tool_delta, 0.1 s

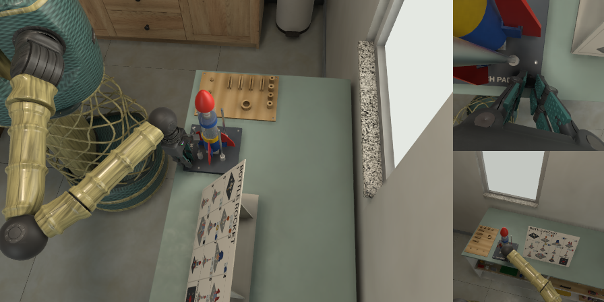R -214 1197 607, 14 99 -6, -32 -1 -95, 18. Base. Camera 1236, -5 88 47, 100 6 0

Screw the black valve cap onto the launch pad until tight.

R500495500496500530492 B500500500
